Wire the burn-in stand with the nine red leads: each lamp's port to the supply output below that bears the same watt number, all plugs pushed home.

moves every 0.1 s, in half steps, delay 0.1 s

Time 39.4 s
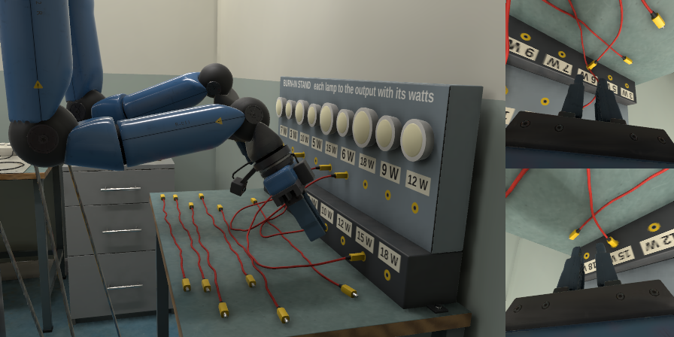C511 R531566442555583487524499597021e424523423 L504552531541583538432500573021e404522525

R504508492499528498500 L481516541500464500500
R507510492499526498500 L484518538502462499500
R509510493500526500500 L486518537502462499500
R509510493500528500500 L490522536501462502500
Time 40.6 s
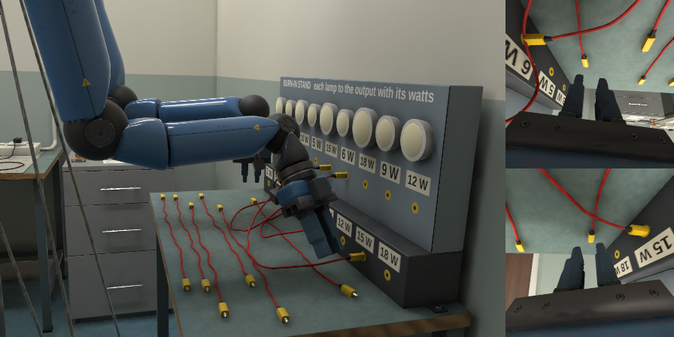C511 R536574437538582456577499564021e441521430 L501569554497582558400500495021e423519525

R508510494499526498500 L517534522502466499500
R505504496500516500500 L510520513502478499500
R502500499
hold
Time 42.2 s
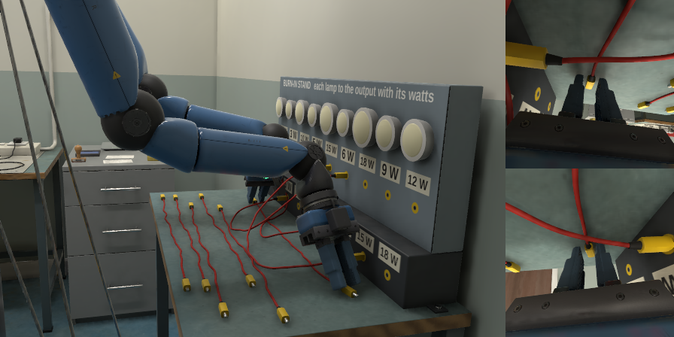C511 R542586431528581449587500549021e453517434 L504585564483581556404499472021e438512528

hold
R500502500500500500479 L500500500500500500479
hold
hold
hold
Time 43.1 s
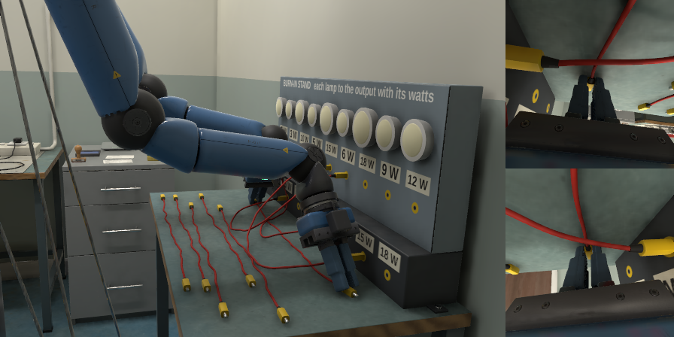C511 R542586431529581449587500549011e454517434 L503586564483581556404500472011e437513528

R477454500 L490454490
R482462499 L491464492
hold
hold
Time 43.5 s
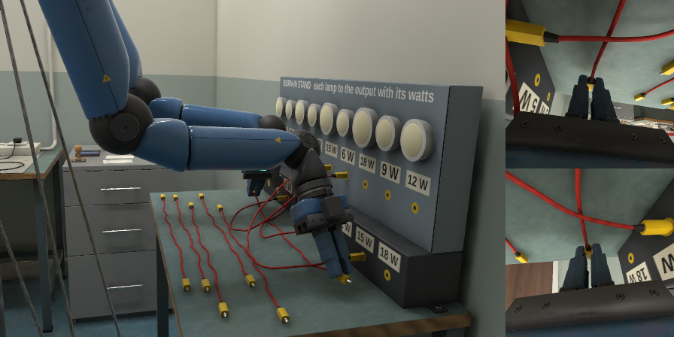C511 R539579431529581449587500549011e449519432 L502579563484581556404500472011e433515528

hold
hold
hold
hold
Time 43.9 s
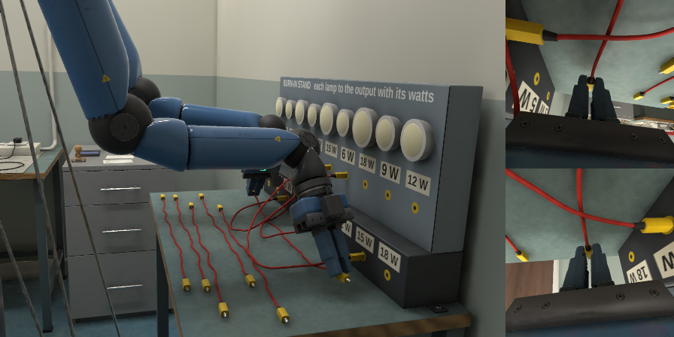C511 R539579431528581449587500549011e449519432 L502579563483581556404500472011e433515528

R494480502500486500500 L492468486500516500500
R491464505500472500500 L488440472500532500500
R488456504500470500500 L483432465500538500500
R488456502499470498500 L485434461501538502500
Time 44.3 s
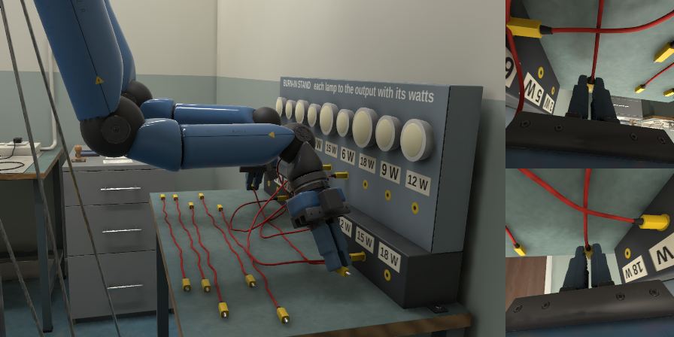C511 R538576432533581452582500558011e444520431 L501573560490581557401500484011e427517527

R490458503499468498500 L491442456501538502500
R491460505500468500500 L496448450501538502500
R492462506500470500500 L501456443500538500500
R491462507500470500500 L504462438500538500500
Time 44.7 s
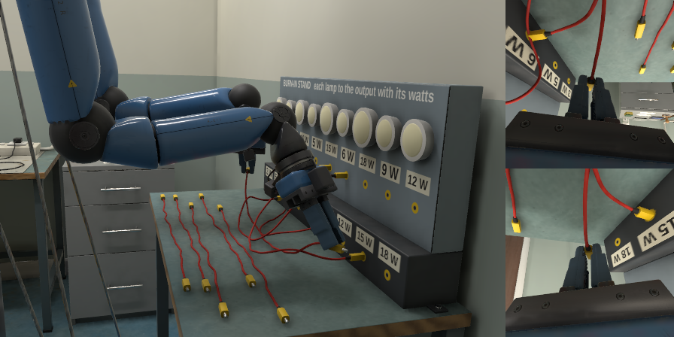C511 R536566433544581461566500575011e435522427 L499560550507581558401499513011e415521525

R488460507500470500500 L506466434500538500500
R486460508500470500500 L507470431500538500500
R486462508500470500500 L508478433500538500500
R487462510500470500500 L509492437500538500500
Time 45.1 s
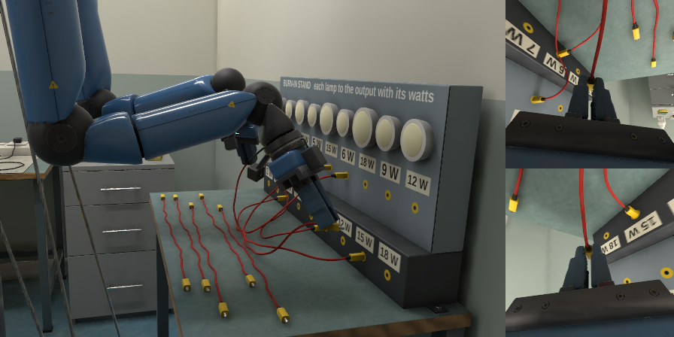C511 R533558434552581473546500589011e428523424 L500552536524581554409500541011e410521523

R490468513500470500500 L511508440500538500500
R494472515500468500500 L514522443500536500500
R502480516500468500500 L515538448500536500500
R511488520500470500500 L517548451497538500500
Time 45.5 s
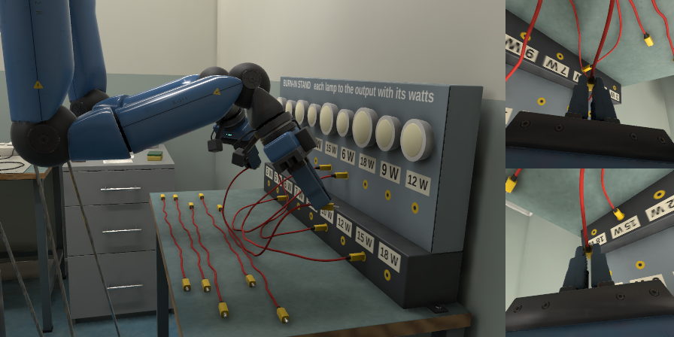C511 R531550437557581486524500597011e424523423 L502553522538581546424499565011e407522523

R520498522500470500500 L520554458497540500500
R530504525500470500500 L525558464499540498500
R537506527500470500500 L531560478500538500500
R541506526500468500500 L541560488500536500500
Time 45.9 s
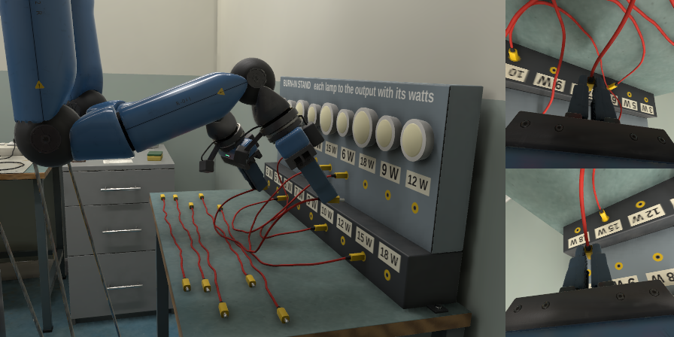C511 R535549442559581499501500600011e426523423 L507565513549581532446499584011e404522523

R547504527500468500500 L556554484499534498500
R551500526502472499500 L563546476499530498500
R539500520502478499500 L550528476500520500500
R522498511500486500500 L529512482
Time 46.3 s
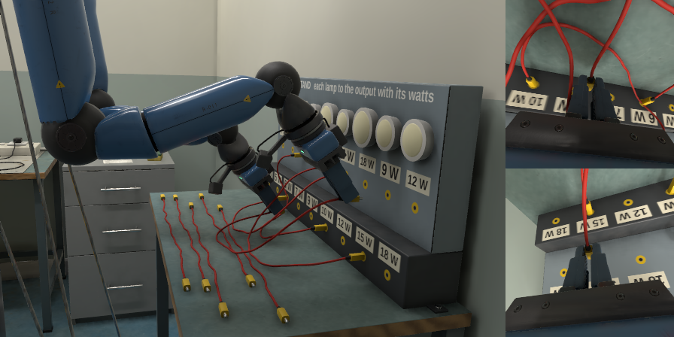C511 R545550448557581513478500598011e436522425 L518577508556581519469499595011e410522522

R508498504 L513502490497502500500
hold
L498498501500500500500
hold
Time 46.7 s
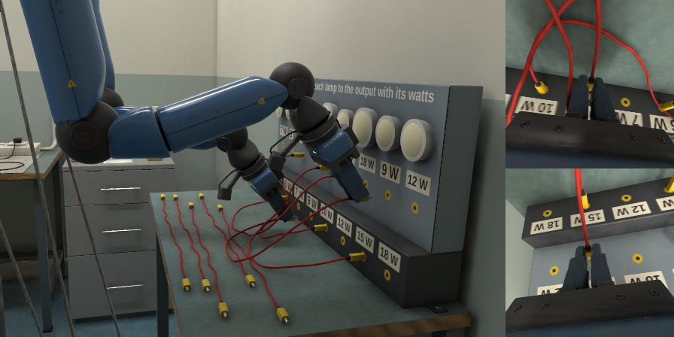C511 R549550449556581516472500596011e439522426 L522579506557581516473500596011e413521521

hold
hold
R522498505 L525498506
R543496512 L544498511498502501500
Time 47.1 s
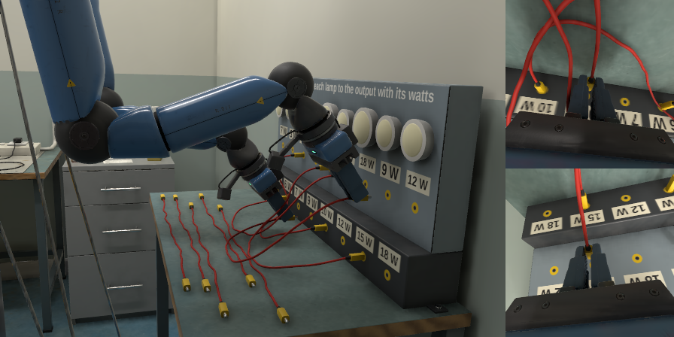C511 R548550449556581516472500596011e439522426 L522579506556581516473500596011e413521521

R543496512 L543498512
R532500511 L532500511
R523500507 L523500507
R519496505500500500500 L519498505
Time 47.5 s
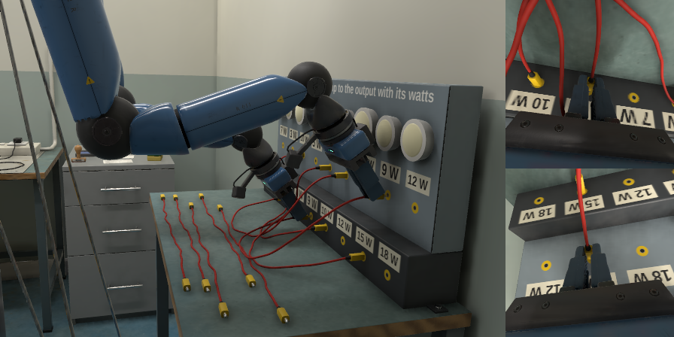C511 R557550452556581516472500596011e447520427 L530579508556582515474500596011e421519520

R522496505 L525496506
R526496507 L528496506
R525498506 L528496506
hold
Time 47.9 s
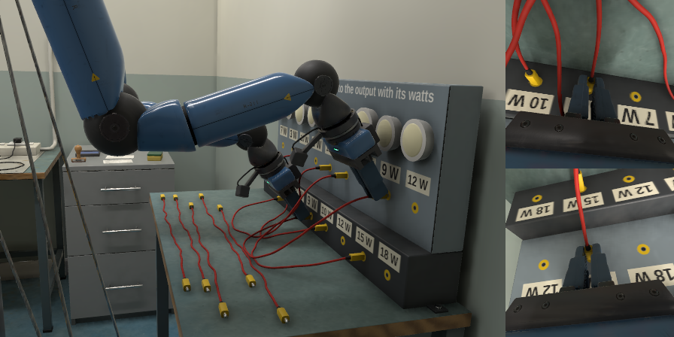C511 R558550452554582516472500596011e451519428 L532579509555582515474500596011e424518519

hold
R508500501500500497500 L511500501500500497500
R503500500500500500510 L506500501500500500510
L503500500
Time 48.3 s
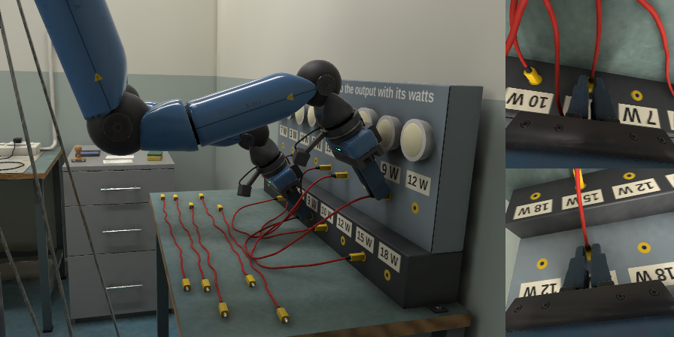C511 R559550452555582516472500596011e451519428 L532579509555582515474500596011e425518519

hold
hold
R500502500
hold
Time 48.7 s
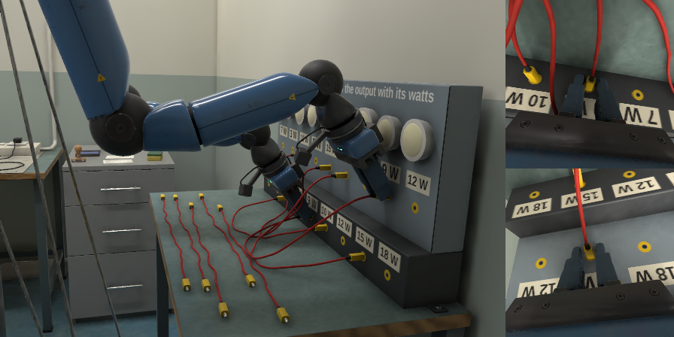C511 R560550453554582516472500596021e451519428 L533579509554583515474500596021e424518520

R496496498 L496496498
R482480494500502500500 L481476495
R467464490500506500500 L465454492
R453466489500516500500 L454444488
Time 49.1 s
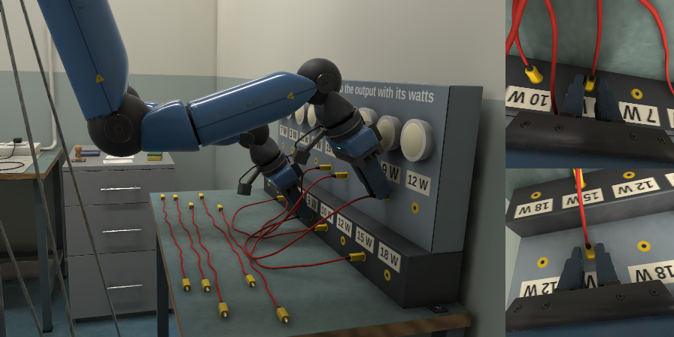C511 R558548452555582516473500596021e450519428 L531577509554583515474500596021e422518520

R446476487500526500500 L448444485
R448486485500530500500 L441444483500496500500
R450494486500532500500 L435444483500492500500
R453500486500532500500 L442454488500480500500
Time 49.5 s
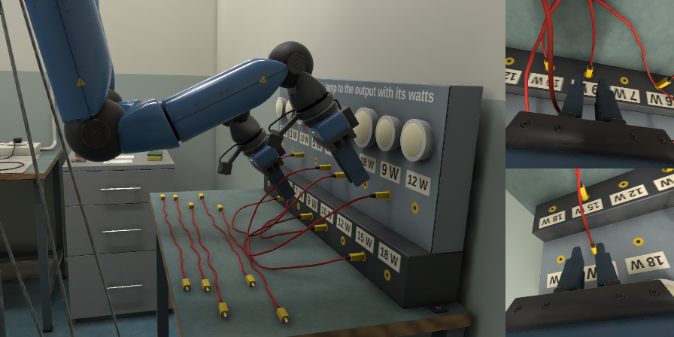C511 R547543449557582506489500599021e441521427 L520564505555582515473500596021e412521521

R455504482500532500500 L449468494501470502500
R459508481500532500500 L459484507501464502500
R461512480500532500500 L465496520502462499500
R463518479499532498500 L468504528502462499500
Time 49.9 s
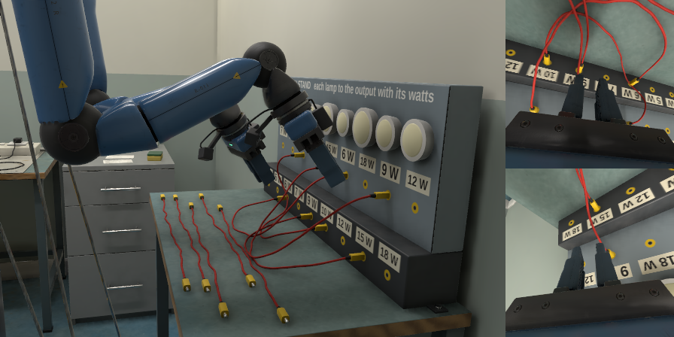C511 R537543445557582493514499599021e433522426 L509557504550582526455500589021e407522521

R464520477499532498500 L469508532500464500500
R467524475500532500500 L469510535500464500500
R469526474500532500500 L470510536500464500500
R469528474500532500500 L472510535500464500500
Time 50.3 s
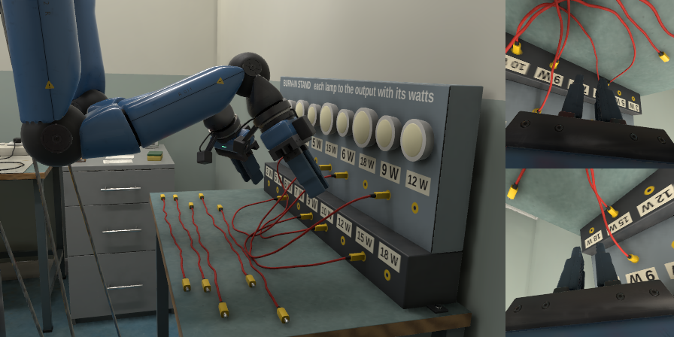C511 R529548440554582479538499593021e427523424 L502558511542582539432500573021e406522522

R470530472500530500500 L470512536501464502500
R470530472498532501500 L470512536503464500500
R470530472498532501500 L471510538502464499500
R470530472500532500500 L471510538500464500500
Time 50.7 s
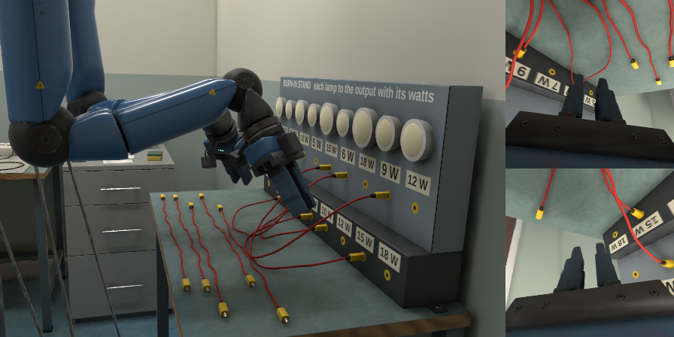C511 R523554434547581466559500581021e423523422 L495561519529582550414500552021e405522522

R470530472500532500500 L470514536500464500500
R473530473500532500500 L473514534500464500500
R475532471500532500500 L476516534501464502500
R479532471500532500500 L478520533501464502500
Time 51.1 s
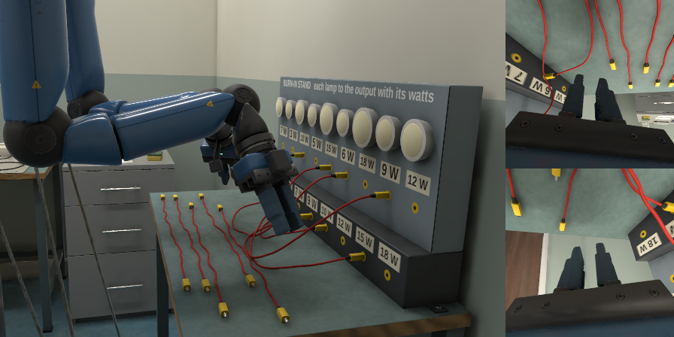C511 R516561428537581455577500564021e422523422 L489564527515582556403500526021e406522523

R485534471498532501500 L479524532502464499500
R489534470498532501500 L484528531502464499500
R494536469500532500500 L485532530500464500500
R498538468500532500500 L488534530500464500500
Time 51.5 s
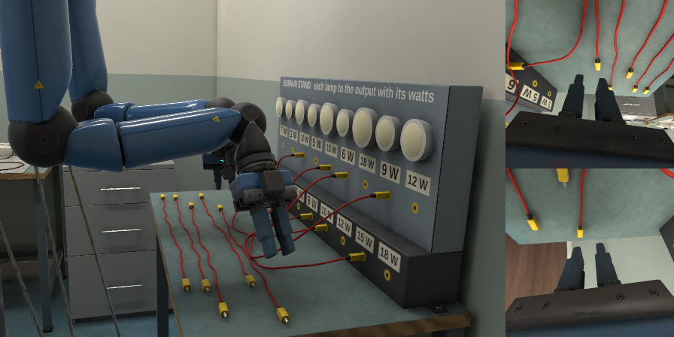C511 R513569421525581447590500543021e424523423 L484569534499581559400500499021e408522523

R500536472500528500500 L491534527500466500500
R499520483500518500500 L494522515500480500500
R499506496
hold
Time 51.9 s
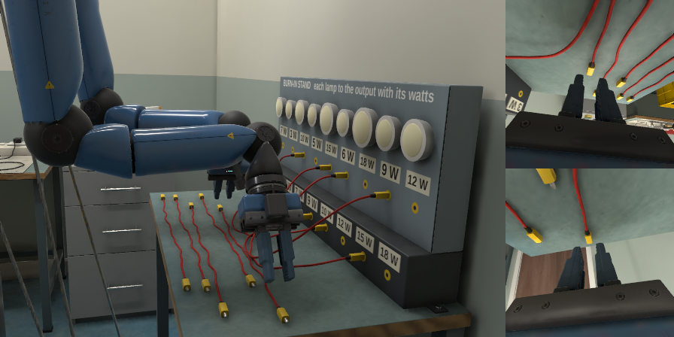C511 R513576416514581443597500524021e428523424 L482576540486581557403500476021e413521523

hold
hold
hold
R504514489 L499514511
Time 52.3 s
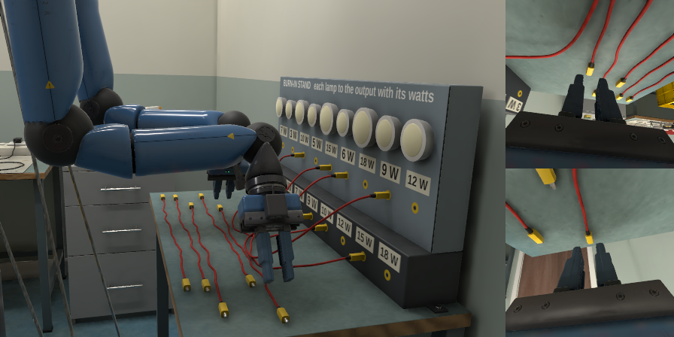C511 R512576416514581443597500524021e428523424 L482576540486581557403500476021e413521523

R504528479 L495528519
R504532479 L493532521501500502500
R504530482 L495530517
R503528485 L497528512
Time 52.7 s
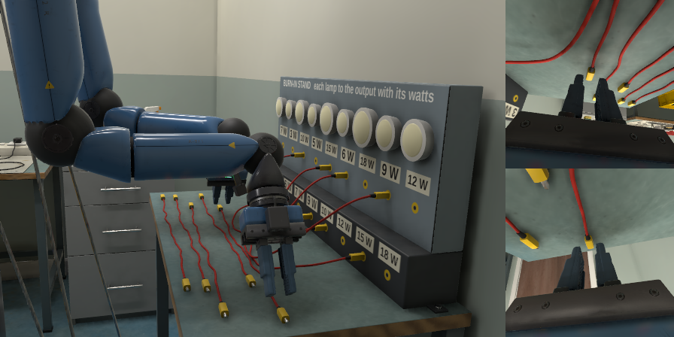C511 R513581412514581443597500524021e429523424 L481581543485581557403499476021e412521524

R503524490 L497524510
R502514496 L499514506
hold
hold
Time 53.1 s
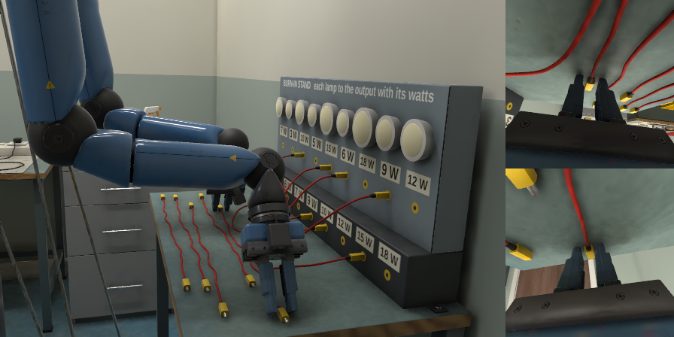C511 R514586410514581443597500524021e430523424 L481586545485581557403499476021e412521524

R500500500500500500479 L500500500500502500479
hold
hold
hold
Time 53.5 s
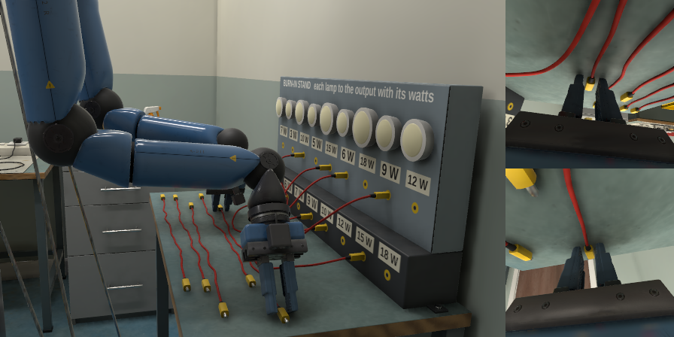C511 R514586410514581443597500524017e430523424 L481586545486581558403500477021e412521524

hold
hold
R500496500 L500496500
R500474503 L500474497
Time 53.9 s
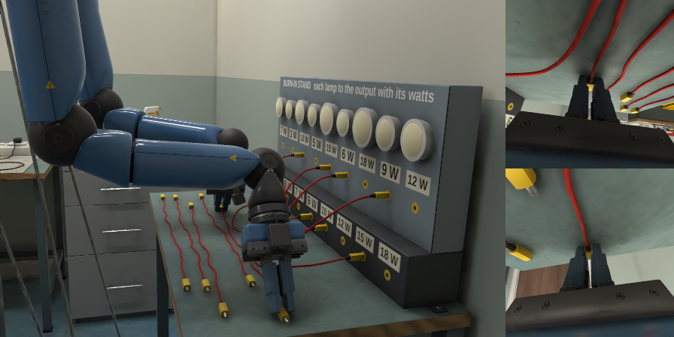C511 R514586410514581443597500524011e429523424 L481586545486581557403499477011e412521524

R498454504 L501454494
R497466502 L499466496
R498488501 L499488498
hold
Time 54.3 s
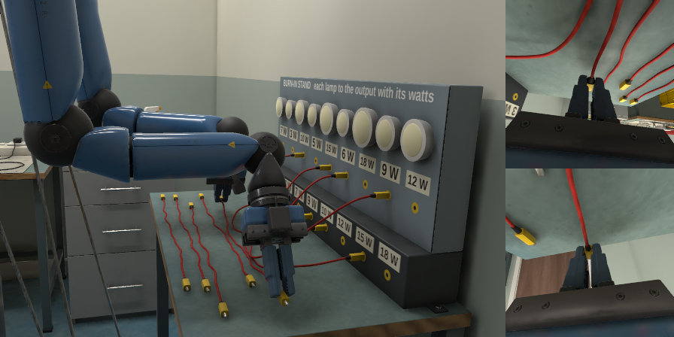C511 R513579411514581443597500524011e428523424 L481579544486581557403500477011e411521524

hold
R514468524500484500500 L505480506500512500500
R527438550500468500500 L510458513500526500500
R521436565500464500500 L510452515500532500500
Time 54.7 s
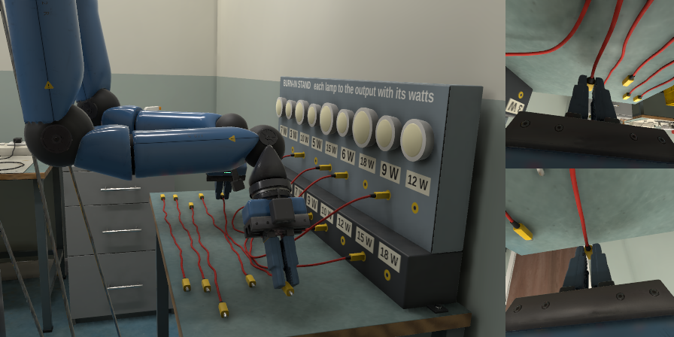C511 R516574414519581445595500532011e428523424 L482576545490581558401499483011e410522524

R512444573500464500500 L511452517500534500500
R503454582500464500500 L510452515500532500500
R497464587500464500500 L508452514502532499500
R494468589500464500500 L507452515502532499500
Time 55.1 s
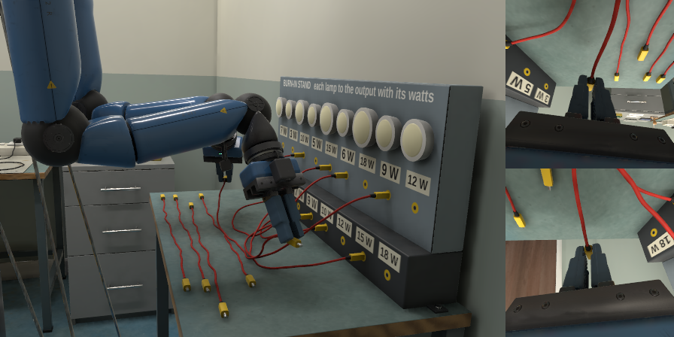C511 R518563431533581452582500557011e427523424 L484565548505581559400500508011e404522526

R492470590500464500500 L505454516500532500500
R492470593500464500500 L505456516500532500500
R491468594501464502500 L504460515500532500500
R491468594501464502500 L506468513502532499500
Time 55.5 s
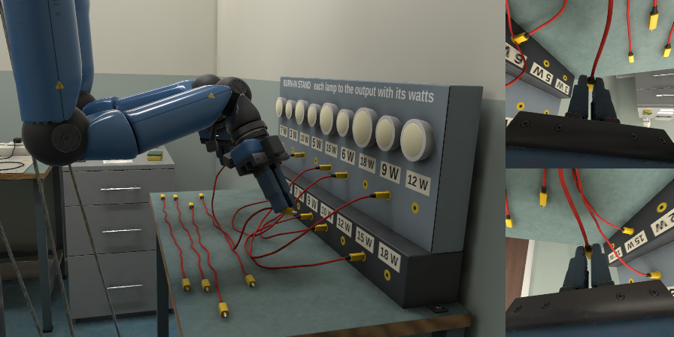C511 R516556451545581462564500577011e427523425 L485555552519581555405500533011e397523527

R492470593501464502500 L508480514502532499500
R494472592502464499500 L511494514500532500500
R495476593502464499500 L513504513500532500500
R496482595501462502500 L514516512500532500500
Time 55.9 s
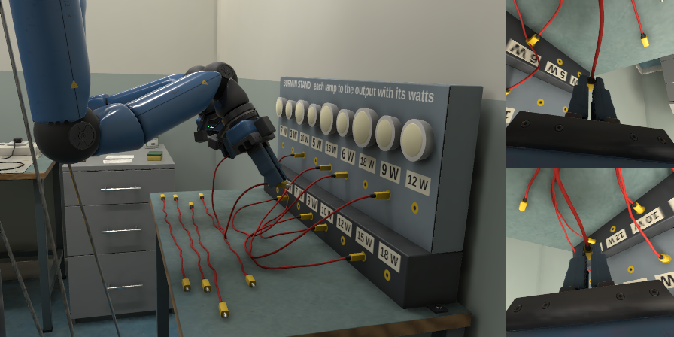C511 R514550472554581476540500592011e430522428 L488552555532581549416500555011e391523527

R499488595501462502500 L516526513500532500500
R502498596500464500500 L518536514500532500500
R503504597500464500500 L520542512500532500500
R506506597501464502500 L523544513502532499500
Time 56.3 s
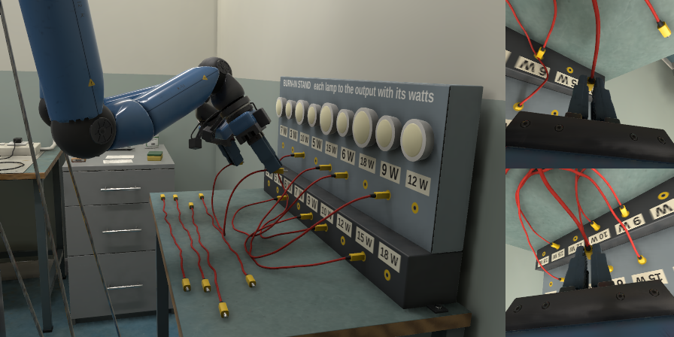C511 R514548493558581492513501599011e434521435 L491559558543581540432500574011e388522526

R507508599503464500500 L526546513500534500500
R511508598502464499500 L528548516499534498500
R517508596500464500500 L533548519499532498500
R536506587501470502500 L539548520500532500500
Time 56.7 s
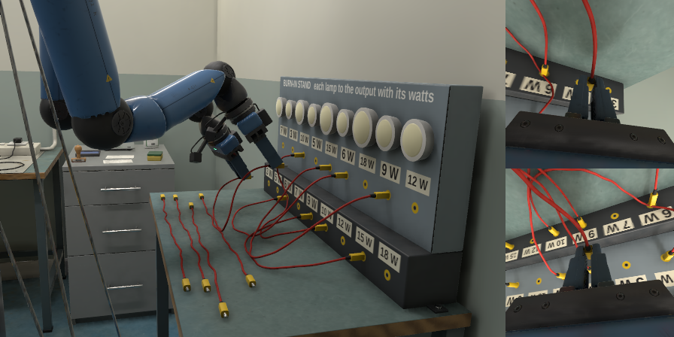C511 R516550515558581508486501599011e438519444 L497569561552581528453500588011e389522525

R553502570503480500500 L542546520500530500500
R548500544502488499500 L531536516500522500500
R532500521500494500500 L517520509500514500500
R515498503 L507506502
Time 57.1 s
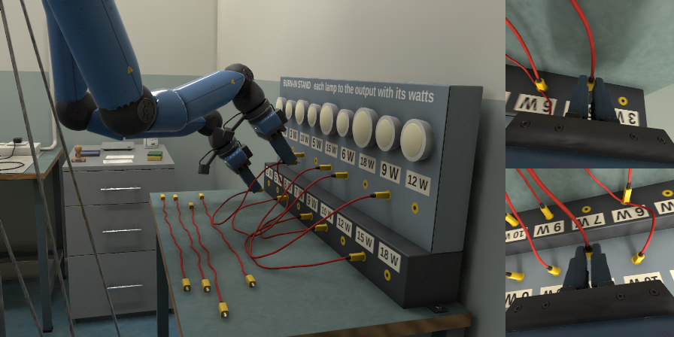C511 R525551528556581516472500596011e446515453 L505578565556581517471500596011e397523527

R503496498 L500500500
hold
hold
hold
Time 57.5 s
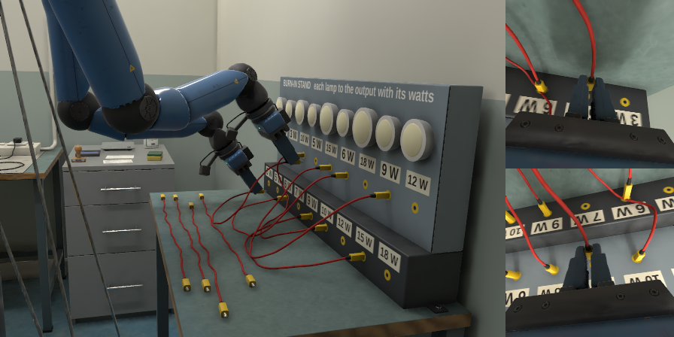C511 R526550528556581516472500596011e447514454 L505579565557581516472500596011e398523528

R522500505 L522498505501504502500
R542498510 L539496510500506503500
R541498513501500502500 L539496510
R530500509 L530500509
